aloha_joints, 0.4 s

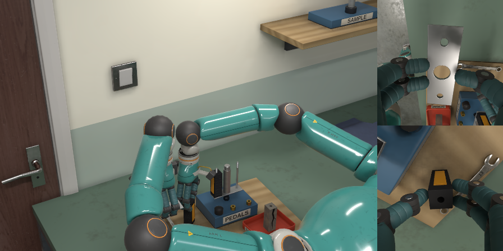R joints 138 19 -91 60 116 -86 -48, 514 126 958, -1 1 -100, -44 90 1, 28, tips 0 -23 145, 12 22 147, -12 22 147. L joints 154 95 -98 111 -60 104 33, 408 307 1082, 0 1 -100, 97 -26 0, 28, tips 0 25 129, 12 -20 132, -12 -20 132. Torso joints 385. Base. Camera -500 986 1962, 67 -57 -49, -65 -76 -1
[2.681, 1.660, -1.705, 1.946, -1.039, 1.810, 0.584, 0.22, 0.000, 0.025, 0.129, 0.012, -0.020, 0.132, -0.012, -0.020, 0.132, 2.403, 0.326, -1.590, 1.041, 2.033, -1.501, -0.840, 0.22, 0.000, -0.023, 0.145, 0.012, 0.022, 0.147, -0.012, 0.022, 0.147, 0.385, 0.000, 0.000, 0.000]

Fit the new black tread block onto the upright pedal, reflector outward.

[2.682, 1.660, -1.705, 1.946, -1.039, 1.810, 0.585, 0.10, 0.000, 0.017, 0.124, 0.012, -0.013, 0.129, -0.012, -0.013, 0.128, 2.403, 0.326, -1.590, 1.042, 2.033, -1.501, -0.840, 0.04, 0.000, 0.009, 0.130, 0.012, -0.004, 0.136, -0.012, -0.003, 0.137, 0.385, 0.000, 0.000, 0.000]
